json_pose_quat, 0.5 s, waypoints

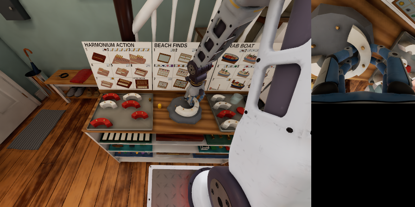R 742 -39 68, 10 -19 -98, 43 -88 22, 25, tips 18 -20 146, 18 21 145, -18 21 145, -18 -20 146. Base. Camera 292 191 552, 66 1 -76, 2 -100 0
{"arm": {"position": [0.742, -0.039, 0.068], "rotation": [0.106, 0.968, 0.226, 0.025], "gripper": 0.025, "thumb": [0.018, -0.020, 0.146], "index": [0.018, 0.021, 0.145], "middle": [-0.018, 0.021, 0.145], "ring": [-0.018, -0.020, 0.146]}, "base": [0.000, 0.000, 0.000]}

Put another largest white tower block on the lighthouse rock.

{"arm": {"position": [0.742, -0.039, 0.061], "gripper": 0.024, "thumb": [0.018, -0.021, 0.146], "index": [0.018, 0.022, 0.146], "middle": [-0.018, 0.022, 0.146]}}
